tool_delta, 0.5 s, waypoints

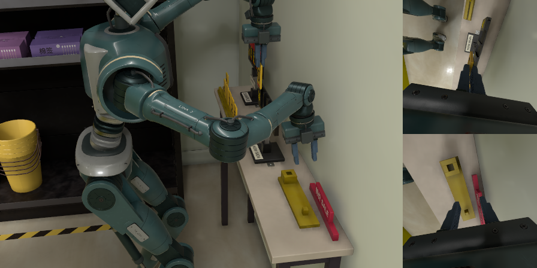R 278 753 1162, 15 99 2, 99 -15 9, 41. L 168 553 1408, 0 100 0, 99 0 11, 5. Base. Camera 1674, -1 50 87, 100 3 0

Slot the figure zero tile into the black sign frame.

R464524547489500502500 L411530517500500500495 B500500500
